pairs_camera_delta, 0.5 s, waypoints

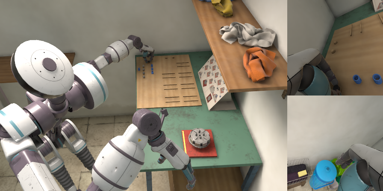R 120 286 983, 4 72 70, 75 44 -50, 119, tips 21 -14 152, 30 130 154, 6 130 155. L 42 -297 2198, 3 72 70, -85 39 -36, 3, tips 21 -41 153, 24 -75 155, 9 -54 89. Base. Camera 1351, -4 -72 -69

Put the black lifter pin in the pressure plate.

R: position x=+0 y=+0 z=+0 thumb thumb_x=+0 thumb_y=+0 thumb_z=+0 | L: position x=-1 y=-9 z=-9 grip=-3 thumb thumb_x=+0 thumb_y=-6 thumb_z=-1 index index_x=+0 index_y=+5 index_z=-1 middle middle_x=+0 middle_y=-1 middle_z=-5 | base forward=+0 left=+0 turn_left=+0.0
